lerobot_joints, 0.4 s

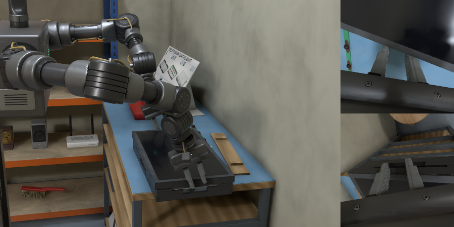R joints 101 53 -120 95 -54 -9 37, 594 -428 885, 34 -1 -94, -94 -6 -34, 29. L joints 100 -3 -116 89 -67 -10 -85, 569 19 886, 34 5 -94, -94 -4 -34, 30. Torso joints 721. Camera 263 -1584 1519, 19 93 -33, 98 -19 3
{"right_j1.pos": 101.0, "right_j2.pos": 53.3, "right_j3.pos": -119.8, "right_j4.pos": 95.4, "right_j5.pos": -54.0, "right_j6.pos": -9.2, "right_j7.pos": 37.1, "right_grip.pos": 26, "left_j1.pos": 99.6, "left_j2.pos": -3.1, "left_j3.pos": -116.3, "left_j4.pos": 89.2, "left_j5.pos": -67.3, "left_j6.pos": -10.0, "left_j7.pos": -84.6, "left_grip.pos": 27, "t1.pos": 720.9}

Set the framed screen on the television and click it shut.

{"right_j1.pos": 98.2, "right_j2.pos": 52.6, "right_j3.pos": -119.4, "right_j4.pos": 95.5, "right_j5.pos": -51.0, "right_j6.pos": -10.6, "right_j7.pos": 36.7, "right_grip.pos": 26, "left_j1.pos": 97.2, "left_j2.pos": -4.3, "left_j3.pos": -116.9, "left_j4.pos": 87.4, "left_j5.pos": -65.4, "left_j6.pos": -11.9, "left_j7.pos": -84.3, "left_grip.pos": 27, "t1.pos": 721.1}
